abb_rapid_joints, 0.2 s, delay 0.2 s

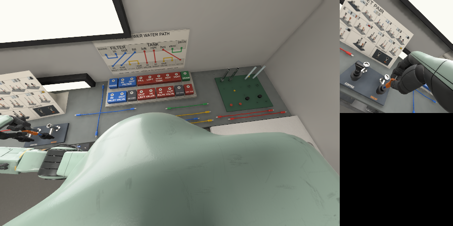R joints -68 56 58 -41 -103 68, 473 622 1086, 5 -2 -100, 97 -24 5, 3, tips 19 44 148, 31 65 150, 8 66 150, -13 51 67. Torso joints 684. Base. Camera 86 -19 1641, 38 -14 -91, -34 -94 0
MoveAbsJ [-67.8,56.2,58.0,-40.6,-103.4,67.8], vmax, fine, tool0;
g_MoveTo 3.0;
Set_thumb [19.5,43.5,148.3];
Set_index [30.7,64.9,149.6];
Set_middle [7.7,66.4,149.8];
Set_ring [-13.5,51.3,67.1];
Set_torso [684.3];
Set_base [0.0,0.0,0.0];

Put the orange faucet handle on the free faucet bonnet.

MoveAbsJ [-68.0,56.0,56.5,-41.0,-102.3,69.2], vmax, fine, tool0;
g_MoveTo 0.0;
Set_thumb [22.3,57.9,143.9];
Set_index [28.8,56.3,146.4];
Set_middle [7.3,60.5,147.3];
Set_ring [-13.4,50.5,67.6];
